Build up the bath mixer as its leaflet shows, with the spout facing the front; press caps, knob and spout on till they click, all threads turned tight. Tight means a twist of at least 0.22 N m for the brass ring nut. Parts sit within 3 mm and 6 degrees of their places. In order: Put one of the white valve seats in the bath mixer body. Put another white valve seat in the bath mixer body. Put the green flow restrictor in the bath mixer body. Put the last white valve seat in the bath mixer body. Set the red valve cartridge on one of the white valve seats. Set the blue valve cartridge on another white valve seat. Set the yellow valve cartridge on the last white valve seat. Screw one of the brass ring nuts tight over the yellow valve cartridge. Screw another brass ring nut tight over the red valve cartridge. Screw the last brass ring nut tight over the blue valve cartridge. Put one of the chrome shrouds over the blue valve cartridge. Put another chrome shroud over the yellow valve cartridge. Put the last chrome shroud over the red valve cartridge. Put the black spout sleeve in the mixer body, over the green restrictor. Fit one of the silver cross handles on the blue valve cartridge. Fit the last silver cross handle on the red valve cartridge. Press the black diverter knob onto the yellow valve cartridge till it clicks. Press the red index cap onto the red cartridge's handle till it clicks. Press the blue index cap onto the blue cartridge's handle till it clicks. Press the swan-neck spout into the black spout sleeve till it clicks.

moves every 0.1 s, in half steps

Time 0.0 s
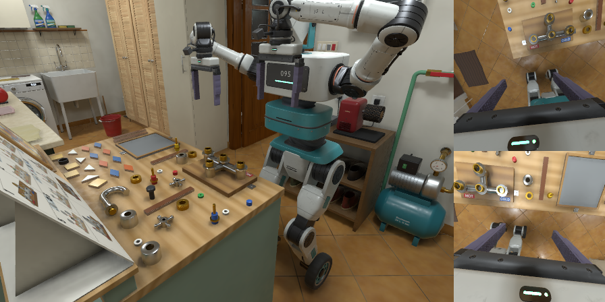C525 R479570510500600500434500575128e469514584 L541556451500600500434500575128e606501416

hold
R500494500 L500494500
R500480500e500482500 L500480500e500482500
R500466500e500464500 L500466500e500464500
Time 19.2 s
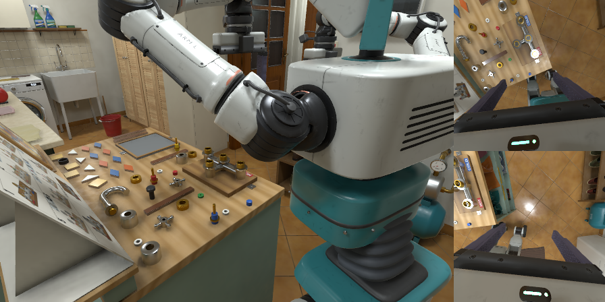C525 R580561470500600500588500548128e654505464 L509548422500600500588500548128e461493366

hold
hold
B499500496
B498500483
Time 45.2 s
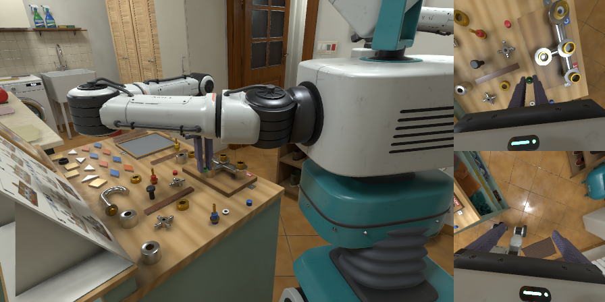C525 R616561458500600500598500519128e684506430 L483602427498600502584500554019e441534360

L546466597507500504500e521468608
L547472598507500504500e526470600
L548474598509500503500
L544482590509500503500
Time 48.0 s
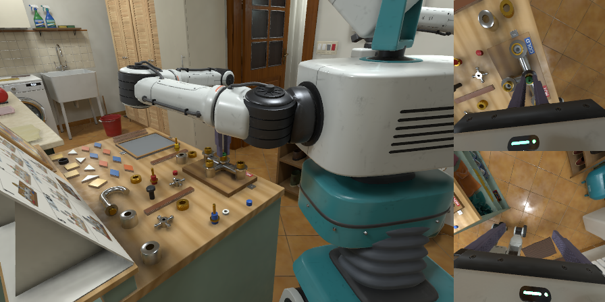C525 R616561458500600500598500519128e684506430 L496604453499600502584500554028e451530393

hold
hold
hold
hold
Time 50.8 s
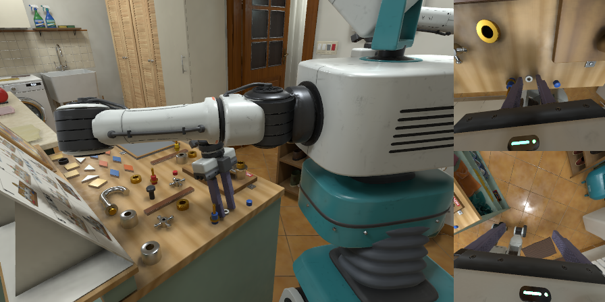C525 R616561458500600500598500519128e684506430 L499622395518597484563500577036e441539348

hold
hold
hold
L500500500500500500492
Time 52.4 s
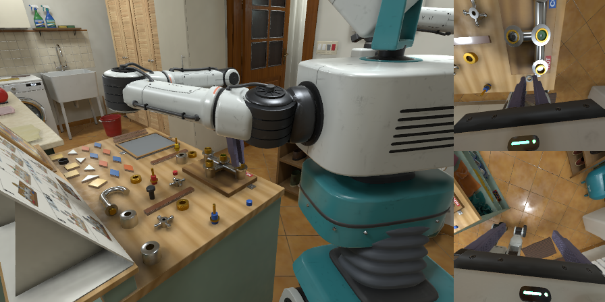C525 R616561458500600500598500519128e684505430 L510600431512599489564501577019e447530384

L518486559504500504500
L511508535
L505516515e504500510
L500512506e500494500
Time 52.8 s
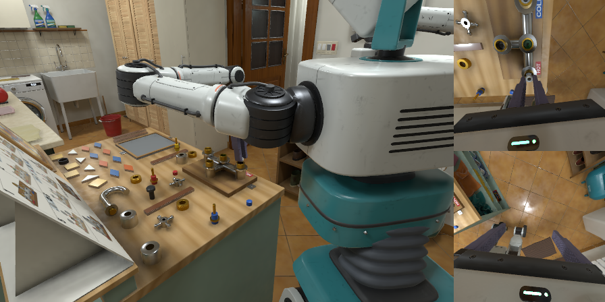C525 R616561458500600500598500519128e684505430 L512601438511599491563501577019e451529392

Le499500499
hold
hold
hold
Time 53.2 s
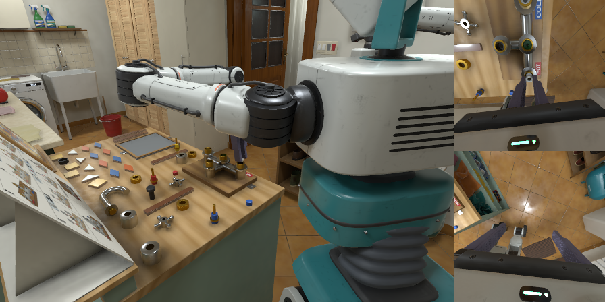C525 R616561458500600500598500519128e684505430 L512601438511599491563500577019e451529392

hold
L500502500
L499506501
L499510501
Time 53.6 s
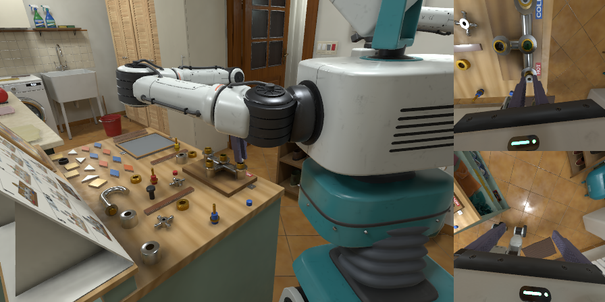C525 R616561458500600500598500519128e684505430 L512602438511599491563500577019e451529392

L500510500
L503508497
L504504496
L501504499496500493500
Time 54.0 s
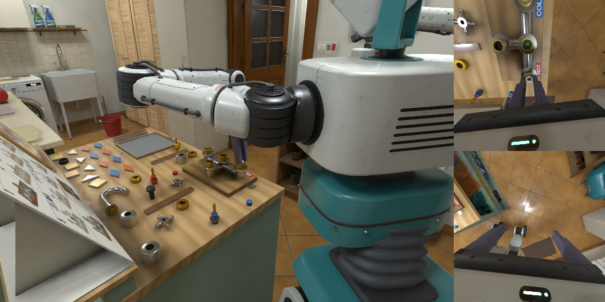C525 R616561458500600500598500519128e684505430 L512603438511599491563500577019e451530392

L499502501490500487500
L499502501493500490500
hold
hold
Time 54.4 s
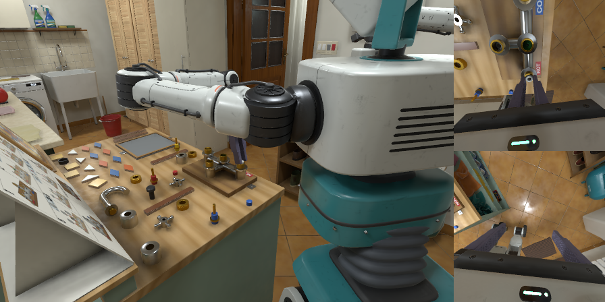C525 R616561458500600500598500519128e684505430 L512604438517598486564500577019e450531391

L500500500500500500510
hold
hold
hold
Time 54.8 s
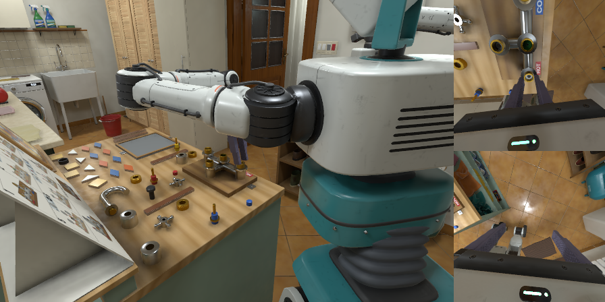C525 R616561458500600500598500519128e684505430 L512604438517598486564500577029e450531391

hold
hold
L484486499501500501507
L465474499
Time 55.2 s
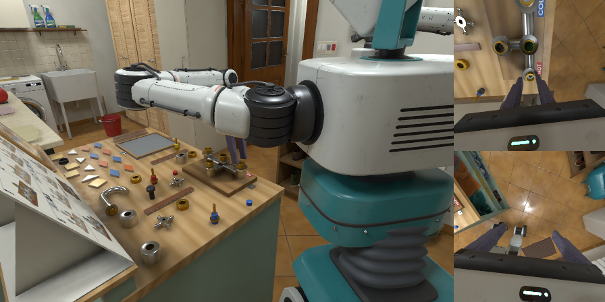C525 R616561458500600500598500519128e684505430 L510602438516598487564500577036e450531391

L434482500503500503500
L409496499504500507500
L398502499504500507500e477500443
L395502500504500507500
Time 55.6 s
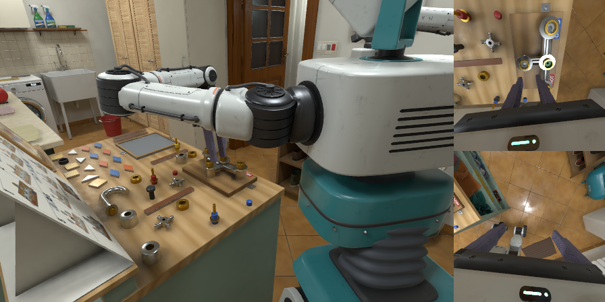C525 R616561458500600500598500519128e684505430 L490600438513599490564500577036e445531380

L395502500506500508500
L395502500506500508500
L395504500506500508500
L395504500506500508500
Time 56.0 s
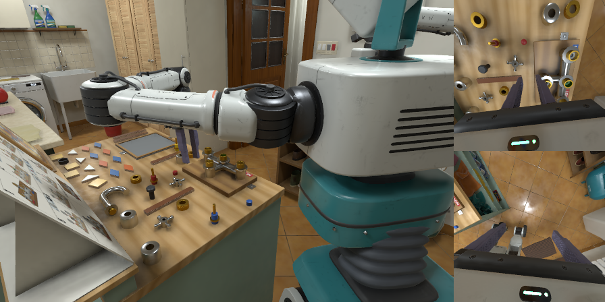C525 R616561458500600500598500519128e684506430 L467601437508600495564499577036e443533370

L395502500504500507500
L395502500504500507500
L397502501506500508500
L402504501506498508500e500496483
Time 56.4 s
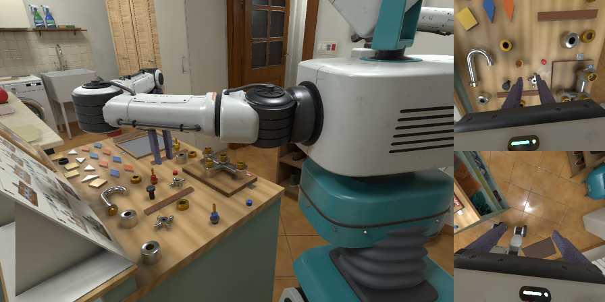C525 R616561458500600500598500519128e684506430 L444601437503600498564499577036e442535364

L428512500504500507500
L456520500503500506500
L479520499
L494510500
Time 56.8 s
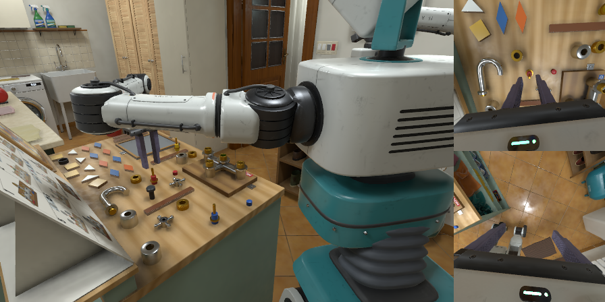C525 R616561458500600500598500519128e684506430 L436605437500600500563500577036e441534362

L501504501
hold
L500500500
hold
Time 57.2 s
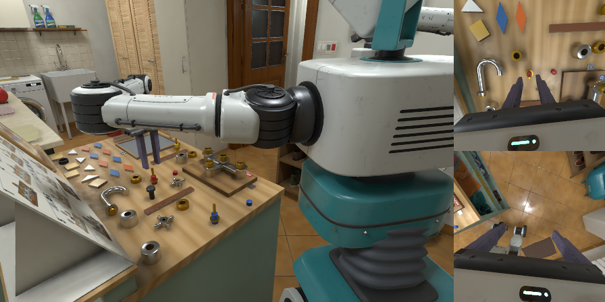C525 R616561458500600500598500519128e684506430 L436605437500600500563500577036e441535362

hold
L499528501
L499554501
L499564501
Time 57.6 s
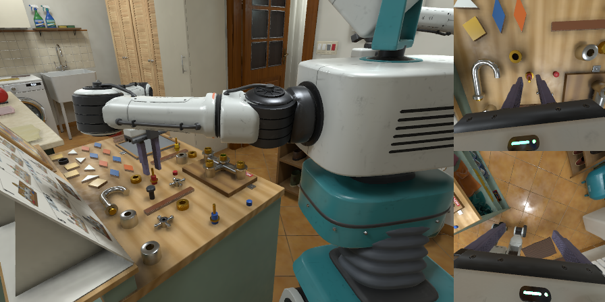C525 R616561458500600500598500519128e684506430 L436613437500600500563500577036e441536363

L499556501
L500534500
hold
hold
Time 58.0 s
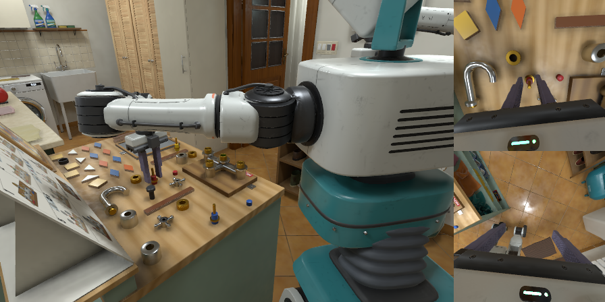C525 R616561458500600500598500519128e684506430 L435619437500600500563500577036e442537364

L500498500500500500474
hold
hold
hold
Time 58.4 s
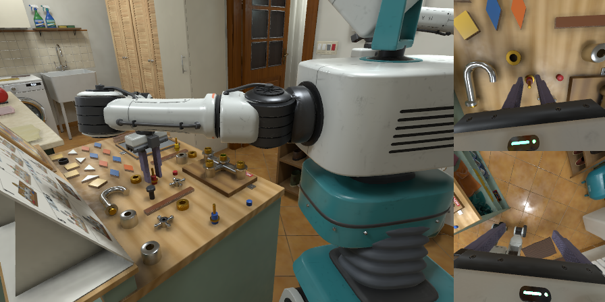C525 R616561458500600500598500519128e684506430 L435619437500600500563500577034e442537364

hold
hold
hold
hold
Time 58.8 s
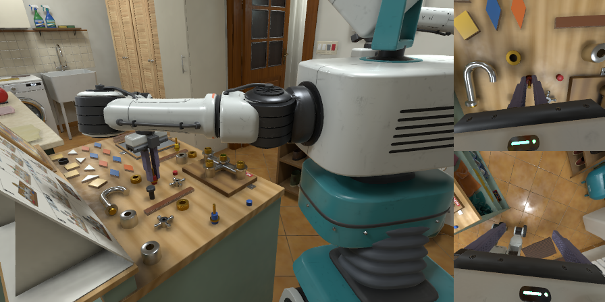C525 R616561458500600500598500519128e684506430 L435619437500600500563500577017e442537364

L500472500
L506444500
L531434499
L561440500501500501500
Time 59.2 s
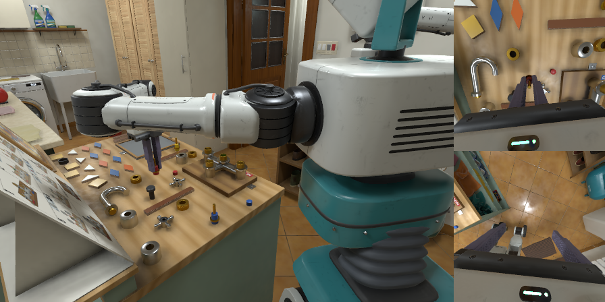C525 R616561458500600500598500519128e684506430 L440608438500600501563500577017e441536363

L582454501
L596468501
L603478502500500500500e503488520
L605478500501500501500e505482527
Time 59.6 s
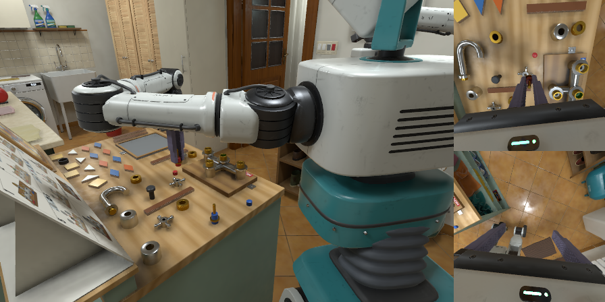C525 R616561458500600500598500519128e684506430 L461601438498600502563500577017e442534364

L605478500501500501500
L603478499
L603480502500500500500
L603480502501500501500
